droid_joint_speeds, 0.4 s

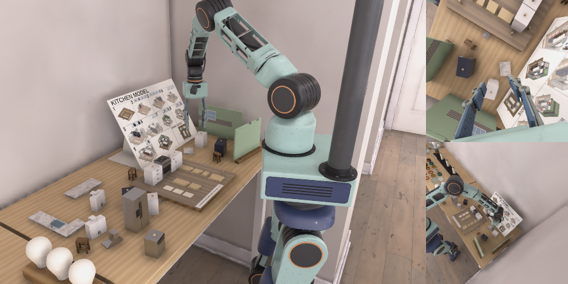R joints 35 53 -27 81 27 54 -3, 388 -455 130, -1 2 -100, 92 40 0, 60. Torso joints 452. Base. Camera 117 888 662, 13 -90 -41, -99 -15 1

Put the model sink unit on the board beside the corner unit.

[0.07, 0.25, -0.20, -0.28, 0.24, 0.09, 0.92, 0.56, 0.000, 0.000, 0.000, 0.000]
